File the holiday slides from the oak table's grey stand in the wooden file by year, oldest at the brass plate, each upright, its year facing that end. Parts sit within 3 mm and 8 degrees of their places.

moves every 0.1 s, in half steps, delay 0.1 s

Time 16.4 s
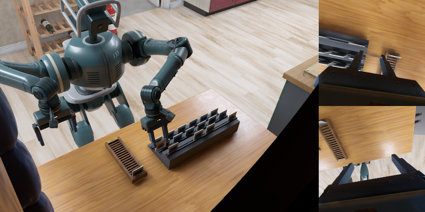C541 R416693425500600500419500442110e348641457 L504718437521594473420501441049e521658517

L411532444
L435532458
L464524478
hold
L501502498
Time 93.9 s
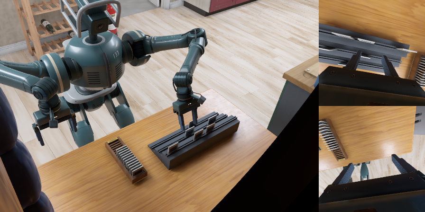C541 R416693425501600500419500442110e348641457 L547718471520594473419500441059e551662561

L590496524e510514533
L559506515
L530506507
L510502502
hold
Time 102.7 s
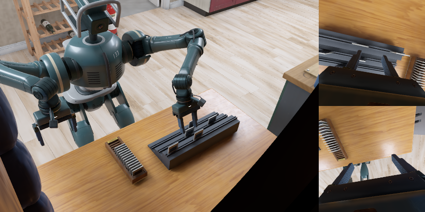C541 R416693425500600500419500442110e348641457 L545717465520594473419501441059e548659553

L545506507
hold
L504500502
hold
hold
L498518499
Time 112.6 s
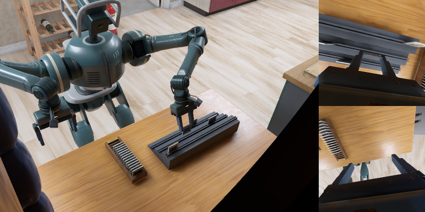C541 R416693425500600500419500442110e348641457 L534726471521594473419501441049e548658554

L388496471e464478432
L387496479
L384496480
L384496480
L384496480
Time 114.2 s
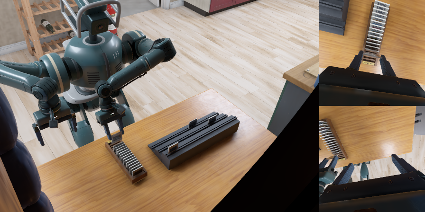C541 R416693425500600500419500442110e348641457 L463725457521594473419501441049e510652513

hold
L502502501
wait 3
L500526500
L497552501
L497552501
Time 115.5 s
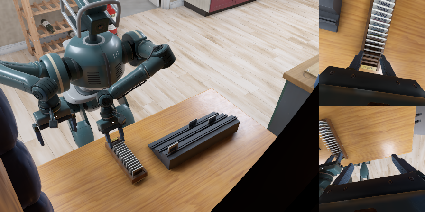C541 R416693425500600500419500442110e348641457 L463739457522594473419502441049e509658510

Le496494500
hold
hold
L500502500500500500510
hold
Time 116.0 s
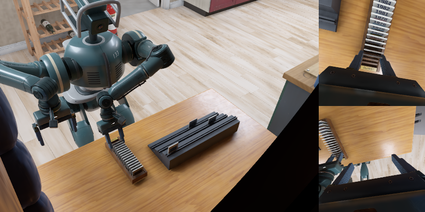C541 R416693425500600500419500442110e348641457 L463739457522594473419502441051e508658509

hold
hold
L500494500
L500466500
L509438504
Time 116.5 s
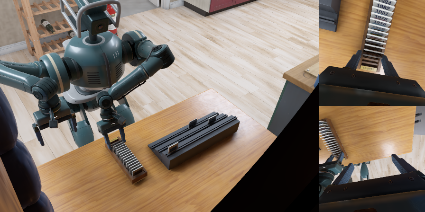C541 R416693425500600500419500442110e348641457 L463738457522594473419502441059e508656510

L549448517
L593470532
L612486538
L615492542
L614496544e578496582
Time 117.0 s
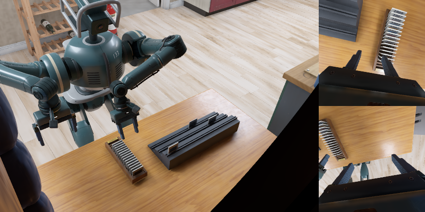C541 R416693425501600500419500442110e348641457 L483728464521594473419501441059e528651527

L617496543e572500589
L615494542e565506592
L615496542e557512593
L616494540e551518597
L616494540e541522595
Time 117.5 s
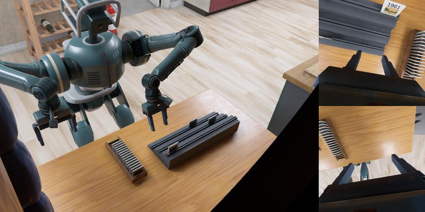C541 R416693425501600500419500442110e348641457 L515727477521594473419501441059e546654553

L617494543e533524593
L617494543e526526590
L615494542e518528582
L618494541e513528575
L618496541499500497500e508526567
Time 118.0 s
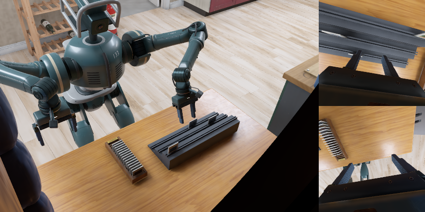C541 R416693425501600500419500442110e348641457 L547725488520594473419501441059e552662577

L611498540
L586502533
L557508520
L528506510
L509502504
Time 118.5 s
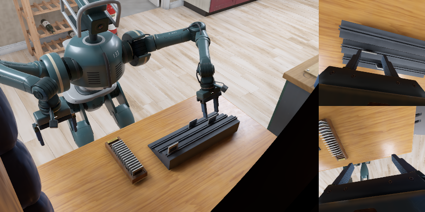C541 R416693425500600500419500442110e348641457 L570726497521594472419501441059e553667587

hold
hold
hold
hold
L499498497
hold
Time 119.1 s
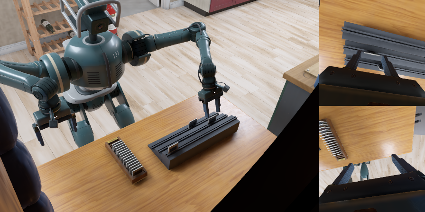C541 R416693425500600500419500442110e348641457 L571726497521594473419501441059e553667587

L498500499
hold
hold
L500520500
L500538500501498503500
L502540501
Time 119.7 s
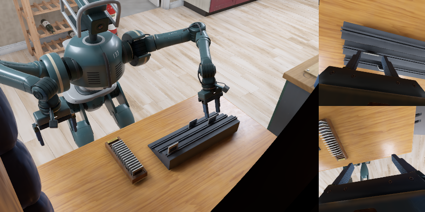C541 R416693425500600500419500442110e348641457 L570729497521594473419501441059e554668586

L500530500
L499516502
L500506500
hold
hold
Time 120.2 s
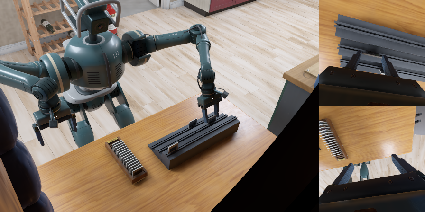C541 R416693425500600500419500442110e348641457 L570734497520594473420500441059e554669585

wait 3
L501500503
hold
L500500500
hold
hold
L500500500500500500486
hold
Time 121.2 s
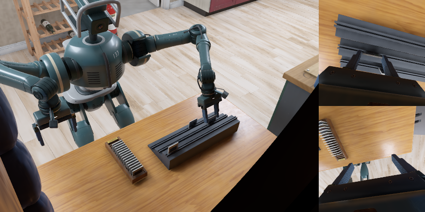C541 R416693425500600500419500442110e348641457 L571734497520594473420500441059e554669586

hold
hold
L500484500
L500458500500500500495
L476454485
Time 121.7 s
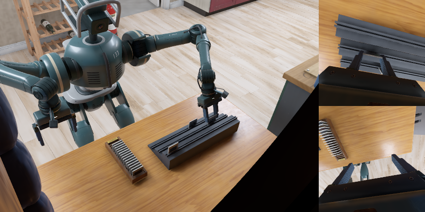C541 R416693425500600500419500442110e348641457 L571732497520594473420501441049e554668586

L430474456
L397490442
L386496452e492468438
L381498463e488468438
L380496465499502502500e484470432
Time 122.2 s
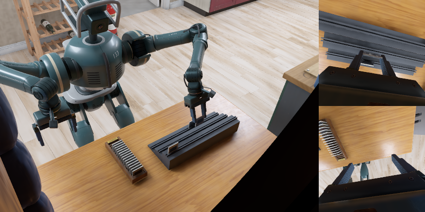C541 R416693425500600500419500442110e348641457 L548726486521594473420501440049e552661571

L383496464e480472426
L380498465e472472415
L380498465e464474412
L382498466e456476411
L382498466
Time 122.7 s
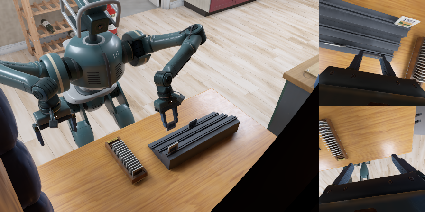C541 R416693425500600500419500442110e348641457 L515725476521594473419501441049e543653547

L385496465
L383496464
L383498464
L384498466e416490424
L382498466
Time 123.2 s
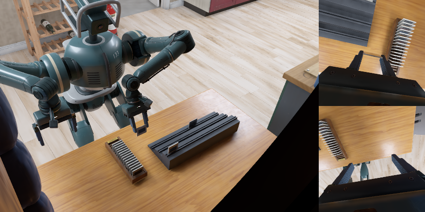C541 R416693425500600500419500442110e348641457 L482724466521594473419501441049e523650523

L395500469
L426508479
L455508487
L483504495
hold
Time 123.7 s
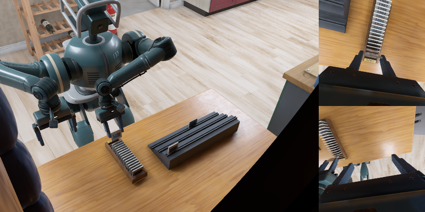C541 R416693425500600500419500442110e348641457 L461725460521594473419501441049e509651513

hold
hold
hold
L500528500
L497554501499498497500
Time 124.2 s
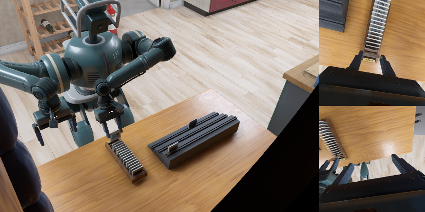C541 R416693425500600500419500442110e348641457 L461728460521594473419501441049e509652513

L497552501
L500538500
L500528500
L500522500
L500514500
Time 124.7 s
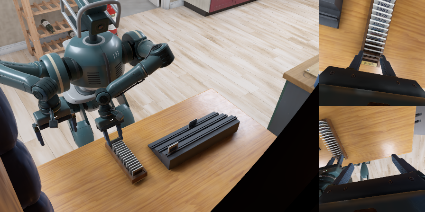C541 R416693425500600500419500442110e348641457 L461738460523593472420501440049e507657510

L500510500
hold
hold
L502502501502500501510
hold
L500502500500500500500
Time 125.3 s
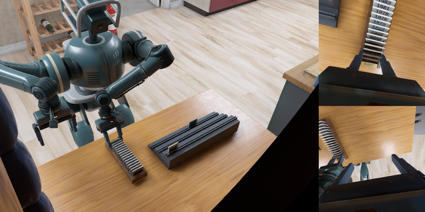C541 R416693425500600500419500442110e348641457 L461740460522594472420501440055e508658509

hold
L500494500
L500466500
L507442503
L544452519e540464537
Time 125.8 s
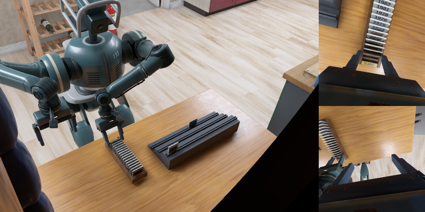C541 R416693425500600500419500442110e348641457 L461735460522593472420501440059e509654511

L583474534
L603492543
L607502545
L607504545
L606504547
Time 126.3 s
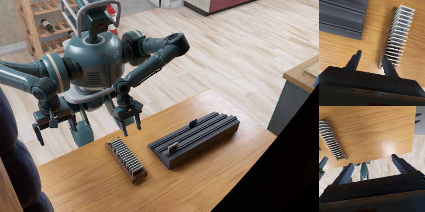C541 R416693425501600500419500442110e348641457 L485730470522594472420501440059e531651530

L608504547502500501500e569506592
L607502545e560508596
L607502545e553516598
L607504545e546522599
L609504546e538524602
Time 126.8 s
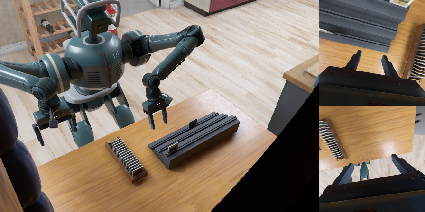C541 R416693425501600500419500442110e348641457 L515731483521594473419500441059e548655557

L607504545e529530598
L607502545e521532597
L603504543501500498500e518548589
L581508534e512546567
L557512525e504526541
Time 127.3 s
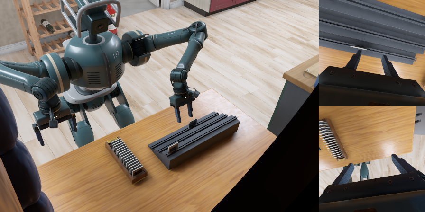C541 R416693425501600500419500442110e348641457 L543732496520594473419500441059e553666582

L527506512e501510518
hold
hold
hold
hold
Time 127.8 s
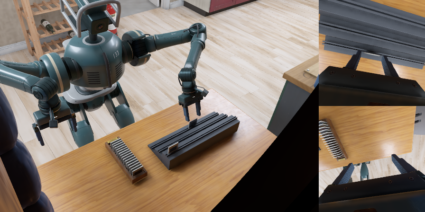C541 R416693425500600500419500442110e348641457 L549733498521594473419501441059e554667585

L500520500
L500538500
L500540500
L500530500
L500516500
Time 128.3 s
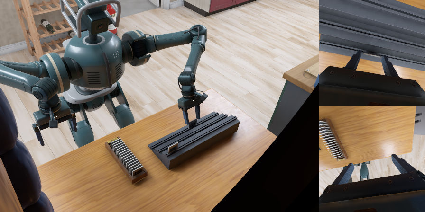C541 R416693425500600500419500442110e348641457 L549740498521594473419501441059e554670583

hold
hold
L499500502500500500486
hold
L500500500
hold
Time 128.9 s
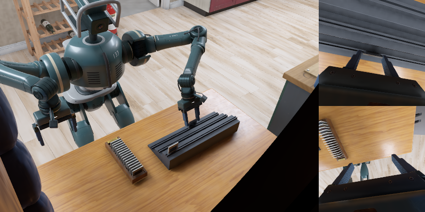C541 R416693425500600500419500442110e348641457 L549742498521594473419501441059e554670583

hold
hold
hold
hold
L500496500500500500495
L500474500
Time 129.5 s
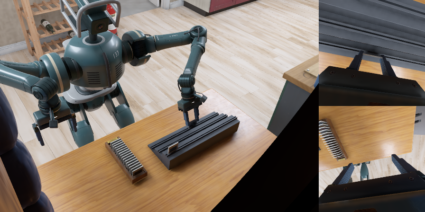C541 R416693425500600500419500442110e348641457 L549742498521594473419501441049e554670583

L493452495
L457456473e495470463
L418472449e492458420
L397482446e486458407
L391484454
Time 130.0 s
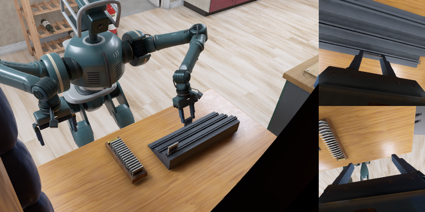C541 R416693425500600500419500442110e348641457 L537732491521594473419501441049e552661570

L391486461
L389488460
L391486461e456470406
L391486461e447470407
L391484461e442480409
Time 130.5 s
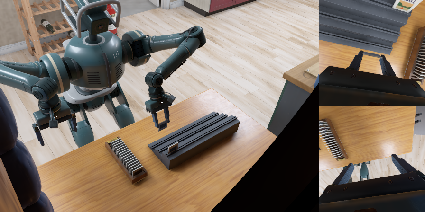C541 R416693425500600500419500442110e348641457 L506728479522594473420502441049e541653543

L391486461e435482415
L393486460e428484420
L391486461e422488424
L391492461e418496429
L392496461
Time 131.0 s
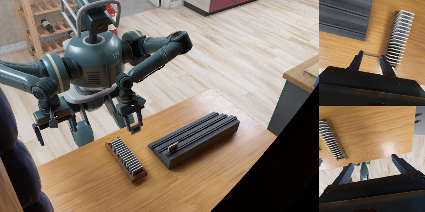C541 R416693425500600500419500442110e348641457 L476724468522594473420502441049e520650521

L419502471
L444508482
L474508491
hold
L500500500
